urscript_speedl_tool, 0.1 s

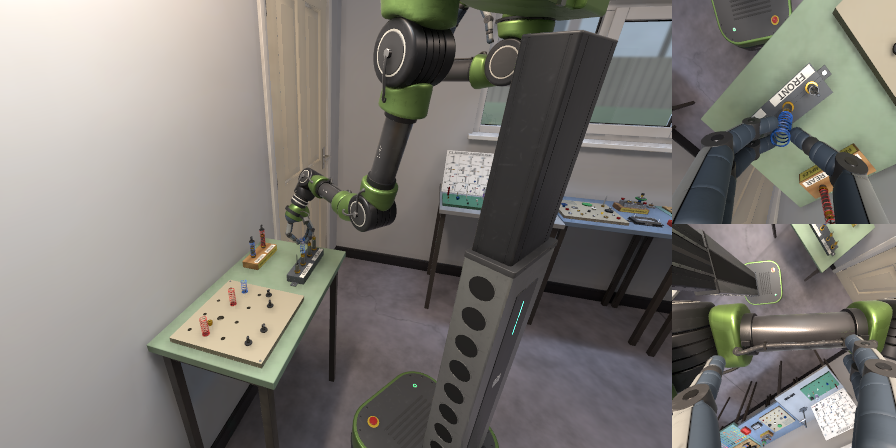R 400 -105 1110, 0 100 0, -63 0 78, 126, tips 0 -75 146, 12 74 147, -12 74 147. L -122 571 1049, 10 99 5, -90 11 -42, 12, tips 0 14 145, 12 -15 146, -12 -15 147. Base. Camera 1537, 1 43 90, 100 -2 0

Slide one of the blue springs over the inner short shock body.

speedl(in_tool([0.000, 0.000, 0.000, 0.00, 0.00, 0.00]), a=5) # right
rq_move(0) # right
set_thumb([0.000, 0.000, 0.000]) # right
set_index([0.000, 0.000, 0.000]) # right
set_middle([0.000, 0.000, 0.000]) # right
speedl(in_tool([0.000, 0.002, 0.027, 0.00, 0.00, 0.00]), a=5) # left
rq_move(255) # left
set_thumb([0.000, 0.000, 0.000]) # left
set_index([0.000, 0.000, 0.000]) # left
set_middle([0.000, 0.000, 0.000]) # left
set_base([0.000, 0.000, 0.00])
